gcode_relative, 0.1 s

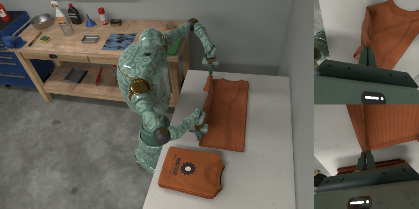R 404 -237 75, 0 1 -100, 100 0 0, 5. L 405 265 189, 0 0 -100, 100 -2 0, 2. Base. Camera 627 -1266 1486, -29 64 -71, 95 27 -14

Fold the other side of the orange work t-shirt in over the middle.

T1 G91 G1 X0.9 Y-0.1 Z0.2 A0.0 B0.0 C0.0 S7.0
T2 G91 G1 X3.0 Y0.2 Z1.8 A0.0 B0.0 C0.0 S0.0
